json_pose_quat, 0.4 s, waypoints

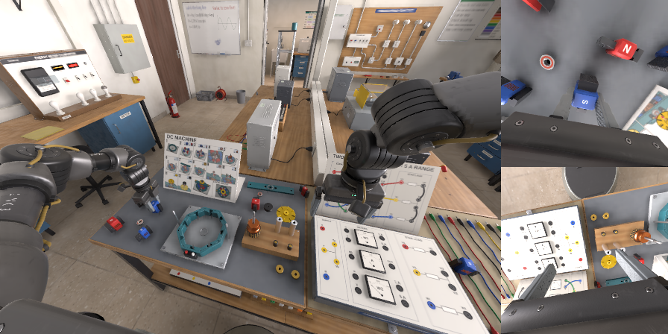R 429 -159 310, 0 0 -100, 0 100 0, 110. L 527 559 41, 0 0 -100, 100 9 0, 38. Base. Camera 133 16 692, 75 15 -65, 19 -98 0
{"right": {"position": [0.429, -0.159, 0.310], "rotation": [0.000, 0.000, 1.000, 0.000], "gripper": 0.110}, "left": {"position": [0.527, 0.559, 0.041], "rotation": [0.000, -0.674, -0.739, 0.000], "gripper": 0.038}, "base": [0.000, 0.000, 0.000]}

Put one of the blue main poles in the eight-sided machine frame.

{"right": {"position": [0.431, -0.175, 0.304], "rotation": [0.000, 0.061, 0.998, 0.000], "gripper": 0.070}, "left": {"position": [0.526, 0.558, 0.058], "rotation": [0.000, -0.690, -0.724, 0.001], "gripper": 0.028}}
